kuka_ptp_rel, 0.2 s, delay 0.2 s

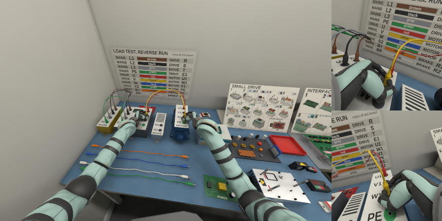R joints 23 19 -9 106 26 -65 102, 584 -174 142, 53 65 -55, 77 -64 -1, 0, tips 18 30 88, 15 49 91, 5 38 52. L joints 44 10 -20 62 24 -25 81, 683 39 91, 42 -79 -45, -90 -43 -7, 1, tips 19 -30 88, 16 -48 91, 5 -38 53. Torso joints 267. Base. Head -7 36. Camera 126 -10 603, 75 -10 -66, -12 -99 1

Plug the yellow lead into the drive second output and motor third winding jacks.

R: PTP_REL {A1 0.39, A2 -0.22, A3 0.50, A4 1.87, A5 0.95, A6 -2.74, A7 0.67}
R: GRIP(0.0)
R: SET_thumb({thumb_x 0.1, thumb_y -16.6, thumb_z 7.9})
R: SET_index({index_x -4.8, index_y 17.2, index_z 11.1})
L: PTP_REL {A1 -0.72, A2 0.09, A3 0.93, A4 3.42, A5 0.09, A6 -3.19, A7 0.93}
L: GRIP(0.0)
L: SET_thumb({thumb_x 0.5, thumb_y 15.9, thumb_z 7.8})
L: SET_index({index_x -3.0, index_y -17.0, index_z 10.0})
